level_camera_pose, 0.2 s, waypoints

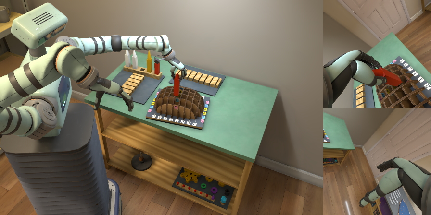R -145 590 662, 0 100 0, 100 0 6, 81, tips 13 -10 103, 18 89 104, 3 90 105. L 78 921 1255, -4 100 -1, -97 -4 25, 21, tips 12 -22 106, 18 -55 106, 2 -55 105. Base. Camera 1190, 0 67 74, 100 0 0
R464647415500600500600500506081t500500500i500500500m500500500 L520730564496600499403496525021t500500500i500500500m500500500 B500500500

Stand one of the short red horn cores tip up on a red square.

L520733561496600499404497526006t500486497i500504499m501507497
